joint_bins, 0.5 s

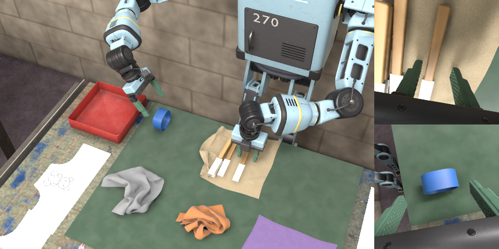R joints 66 65 -66 91 107 -72 -71, 445 -330 959, 0 54 -84, 100 -1 -1, 100. L joints 62 11 -64 79 51 -98 -121, 468 46 880, -1 1 -100, -4 100 1, 45. Torso joints 513. Base. Camera 1405 322 2158, -58 -31 -75, -44 90 -3

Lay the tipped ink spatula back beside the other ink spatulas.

128 128 128 127 128 128 128 232 107 139 121 181 121 115 165 86 128 128 128 128
